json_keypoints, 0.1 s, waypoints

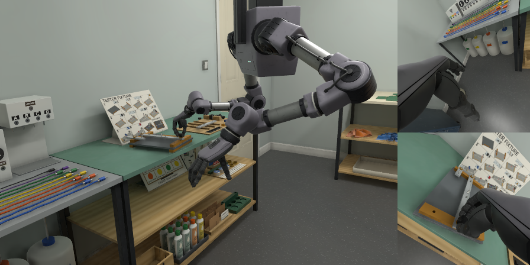R 334 -392 75, 0 1 -100, 75 -67 -1, 17, tips 15 30 124, 22 62 125, 5 63 125, -12 41 57, -27 38 52. L 320 390 133, 0 0 -100, -100 0 0, 96, tips 15 12 123, 26 -105 124, 5 -106 125, -16 -106 122, -40 -102 103. Base. Camera 496 1330 541, -15 -96 -26, -99 16 -4
{"right": {"points": [334.3, -393.3, 194.7, 320.4, -379.3, 74.9, 348.4, -404.3, 74.6], "thumb": [15.1, 30.5, 124.0], "index": [21.8, 62.4, 124.7], "middle": [5.0, 63.5, 124.8], "ring": [-11.6, 41.3, 57.1], "little": [-27.4, 38.4, 52.5]}, "left": {"points": [319.8, 390.1, 253.3, 261.8, 390.3, 133.3, 377.8, 390.4, 133.3], "thumb": [15.0, 12.0, 123.1], "index": [25.9, -105.4, 124.4], "middle": [5.0, -106.2, 125.3], "ring": [-16.1, -106.3, 121.7], "little": [-39.7, -102.0, 103.2]}, "base": [0.0, 0.0, 0.000]}

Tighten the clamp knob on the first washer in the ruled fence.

{"right": {"points": [335.8, -391.8, 194.8, 329.5, -382.0, 74.8, 341.5, -401.4, 74.7], "thumb": [16.2, 42.9, 120.6], "index": [22.0, 59.7, 123.8], "middle": [5.0, 56.7, 122.0], "ring": [-11.5, 41.4, 57.0], "little": [-27.1, 38.5, 52.4]}, "left": {"points": [320.4, 389.8, 253.4, 262.4, 389.7, 133.4, 378.4, 389.7, 133.4]}, "base": [-0.1, 0.7, 0.001]}
